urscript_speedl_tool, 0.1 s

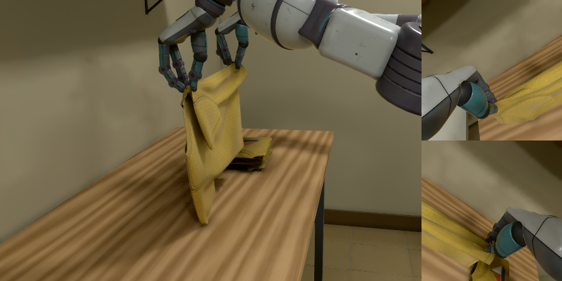R 60 155 1479, 1 100 1, -96 1 29, 0, tips 21 46 154, 32 62 155, 6 63 154. L -63 153 1082, 1 100 0, 96 -1 -30, 0, tips 21 -43 154, 28 -62 154, 7 -62 154. Base. Camera 1325, -1 26 97, 100 4 0

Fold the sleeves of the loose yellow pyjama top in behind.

speedl(in_tool([-0.006, 0.103, 0.068, 0.00, 0.00, 0.00]), a=5) # right
rq_move(255) # right
set_thumb([0.000, 0.000, 0.000]) # right
set_index([0.000, 0.000, 0.000]) # right
set_middle([0.000, 0.000, 0.000]) # right
speedl(in_tool([0.004, -0.105, 0.079, 0.06, -0.05, 0.01]), a=5) # left
rq_move(255) # left
set_thumb([0.000, 0.000, 0.000]) # left
set_index([0.000, 0.000, 0.000]) # left
set_middle([0.000, 0.000, 0.000]) # left
set_base([0.000, 0.000, 0.00])
